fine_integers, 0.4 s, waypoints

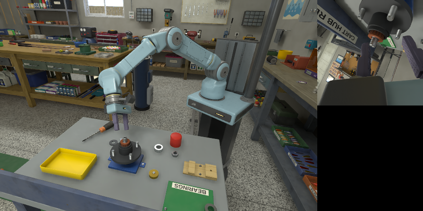R 765 1 141, 29 58 -76, -84 -22 -49, 47. Camera 1024 470 505, -63 -63 -46, -72 70 3
76492,115,14086,-20245,13593,1110,4749

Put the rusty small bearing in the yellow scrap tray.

78116,2951,15235,-13528,17577,5098,4749
